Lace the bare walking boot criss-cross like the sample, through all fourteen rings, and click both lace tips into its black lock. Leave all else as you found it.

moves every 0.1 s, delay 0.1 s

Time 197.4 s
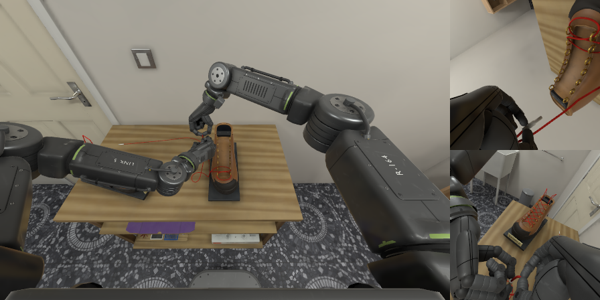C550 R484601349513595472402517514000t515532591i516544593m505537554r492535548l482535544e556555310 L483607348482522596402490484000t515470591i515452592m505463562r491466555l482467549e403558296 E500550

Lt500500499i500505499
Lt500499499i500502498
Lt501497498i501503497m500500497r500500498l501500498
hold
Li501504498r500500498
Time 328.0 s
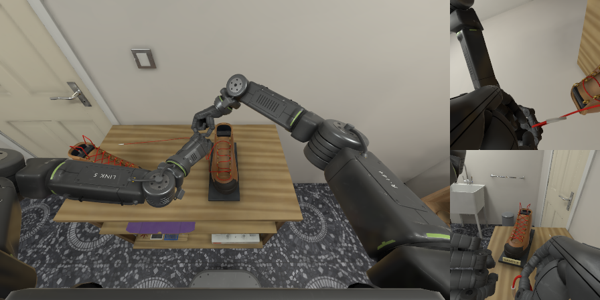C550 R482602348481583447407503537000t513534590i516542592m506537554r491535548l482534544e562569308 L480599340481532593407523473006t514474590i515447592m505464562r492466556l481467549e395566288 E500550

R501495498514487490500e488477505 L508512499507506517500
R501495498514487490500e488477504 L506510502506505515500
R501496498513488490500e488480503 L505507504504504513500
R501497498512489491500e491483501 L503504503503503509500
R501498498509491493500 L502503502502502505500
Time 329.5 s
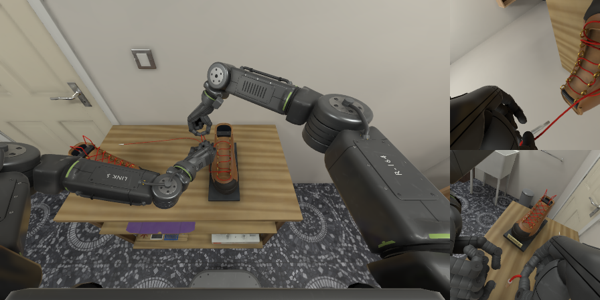C550 R483600348512595472402517514000t513534590i516542592m506537554r491535548l482534544e556555310 L483604341484517597401500484006t514474590i515447592m505464562r492466556l481467549e399566292 E500550

L500500504497500499500
L500500508496500499500
L499500509495500498500
L499501510495500498500
L499501509495500498500
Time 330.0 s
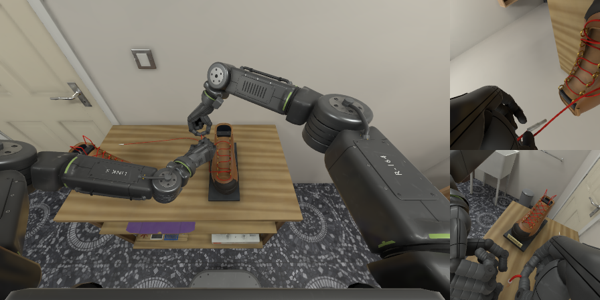C550 R483600348512595472402517514000t513534590i516542592m506537554r491535548l482534544e556555310 L483605344484522596401501483006t514474590i515447592m505464562r492466556l481467549e398565292 E500550

L500500507496500499500
L500500505497500499500
hold
hold
L501499499
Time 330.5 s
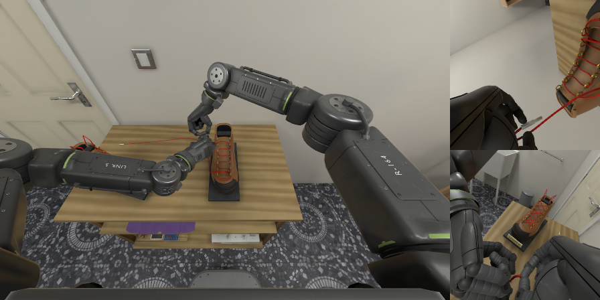C550 R483600348512595472402517514000t513534590i516542592m506537554r491535548l482534544e556555310 L482605347485528595401502483006t514474590i515447592m505464562r492466556l481467549e398563292 E500550

hold
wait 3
R502499498
hold
hold
hold
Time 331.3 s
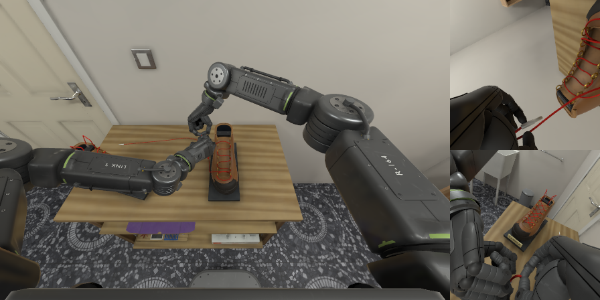C550 R483600348512595472402517514000t513534590i516542592m506537554r491535548l482534544e556555310 L482605347485528595401502483006t514474590i515447592m505464562r492466556l481467549e398563292 E500550

hold
L502499498502500502500
L502499498503500504500
L503500498504500506500
L503500499505500507500
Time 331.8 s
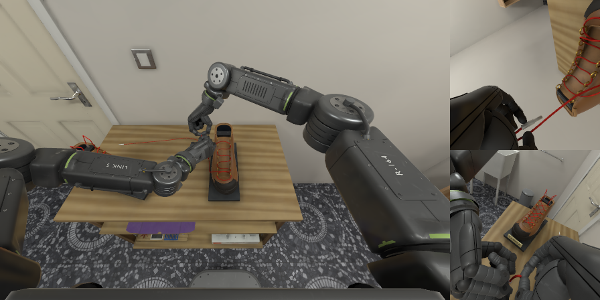C550 R483600348512595472402517514000t513534590i516542592m506537554r491535548l482534544e556555310 L483605347484525595401499483006t514474590i515447592m505464562r492466556l481467549e399563292 E500550

L503499499505500506500
L502499499504500505500
L502499498
hold
hold
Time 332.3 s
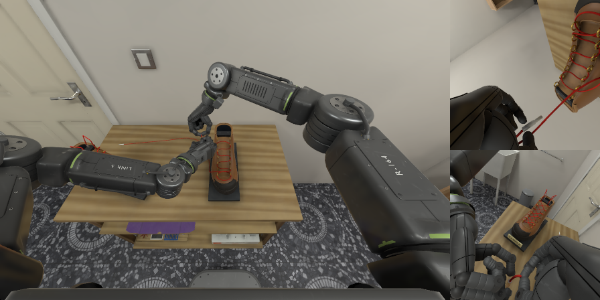C550 R483600348512595472402517514000t513534590i516542592m506537554r491535548l482534544e556555310 L483605347482518597402493483006t514474590i515447592m505464562r492466556l481467549e400564293 E500550

hold
Lt500498501i500503500l501501501
Lt500496500i500505500
Lt500496500i500505500
Lt500497500i501506500
Lt500498500i501506499
Lt500497500i501506499
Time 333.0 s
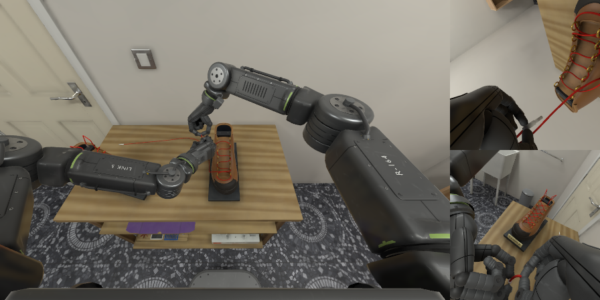C550 R483600348512595472402517514000t513534590i516542592m506537554r491535548l482534544e556555310 L483605347482518597402493483000t514470591i515452592m505464562r492466556l482467550e400564293 E500550

Lt500500499i500502499
Lt501497497i501503497m500500499r500500498l500499498
Lm500500497l501500498
Lt501495498i501504498r500500497l501500498
Li500504499m501500497l500500498
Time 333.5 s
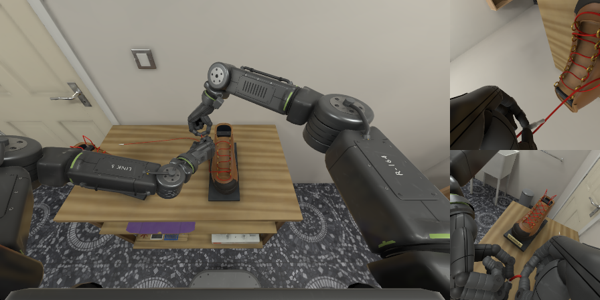C550 R483600348512595472402517514000t513534590i516542592m506537554r491535548l482534544e556555310 L483605347482518597402493483000t515469590i516455591m505464561r492466554l482467549e400564293 E500550

Lm501500497r500500498l500500498
Lr500500498l500500498
Lm500500497r500500498l500500498
hold
Ri501496497 Lm500499498r500499498l500499499
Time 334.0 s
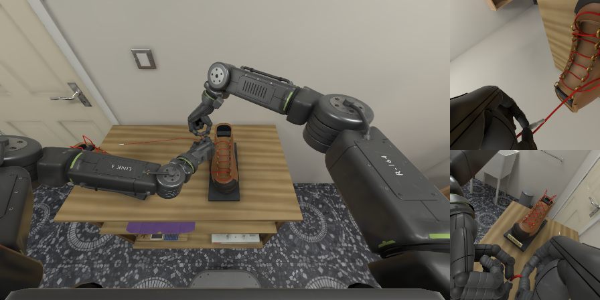C550 R483600348512595472402517514000t513534590i516542592m506537554r491535548l482534544e556555310 L483605347482518597402493483000t515469590i516456592m506464556r492466551l482467546e400564293 E500550

Rt501501499i500499498m500500502r500500501l500500501
Rt501496500i499506500m499500505
Rt501492501i499510500m500499505r500500504l500499504
Ri499510501m500500503r500499504l500499503 Lr500499499l500499499
Ri499506500m500500502
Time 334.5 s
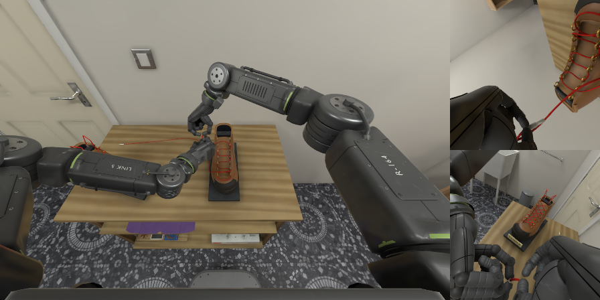C550 R483600348512595472402517514001t514529590i515549591m505536559r491535551l482534546e556555310 L483605347482518597402493483000t515469590i516456592m506463554r492466549l482466545e400564293 E500550

Rm500500503r500500502l500500501
Rr500500502l500500501
Rl500500501
Rl500500501
Rr500500501
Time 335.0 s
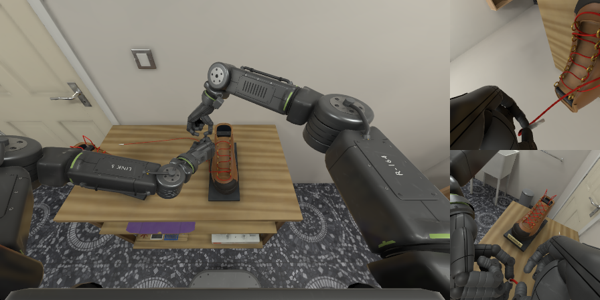C550 R483600348512595472402517514006t514526591i515553591m506536562r491534554l481533548e556555310 L483605347482518597402493483000t515469590i516456592m506463554r492465549l482465544e400564293 E500550

Rl501500501
hold
hold
hold
Rl500499501
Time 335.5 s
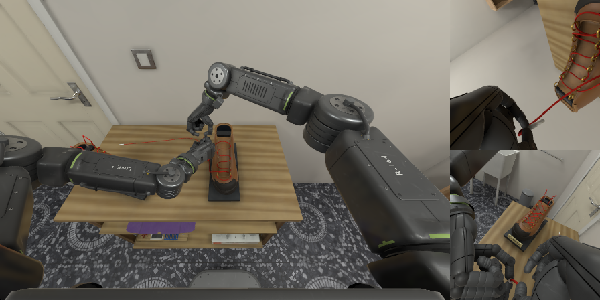C550 R483600348512595472402517514006t514526591i515553591m506536562r491534555l482533549e556555310 L483605347482518597402493483000t515469590i516456592m506463554r492465549l482465544e400564293 E500550

hold
hold
R504495501 L500500501499499497500
R507491503501500500500e501492500 L500501503497498493500e500501500
R511489505502502500500e507489500 L499502505495497489500
